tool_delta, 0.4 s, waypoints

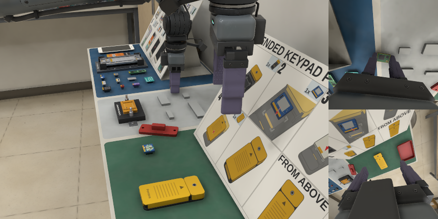R 92 227 476, 0 100 0, -2 0 -100, 94. L 22 459 1003, -4 100 -1, 6 0 -100, 36. Base. Camera 475, -1 48 88, 100 2 0

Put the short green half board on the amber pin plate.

R500500500 L498499457500500500498 B500500500
